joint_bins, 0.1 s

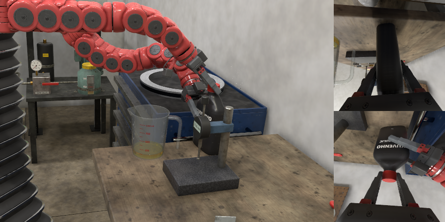R joints 18 29 -27 1 4 -16 -11, 771 180 215, 50 48 -72, -70 71 -1, 39. L joints 15 13 3 17 48 -24 -53, 765 183 98, 66 -47 -58, 58 82 0, 56. Torso joints 818. Camera 1133 -923 573, -40 84 -36, 89 45 7

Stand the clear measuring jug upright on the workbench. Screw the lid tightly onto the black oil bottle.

121 128 127 128 97 126 173 1 129 128 127 128 126 128 128 145 128
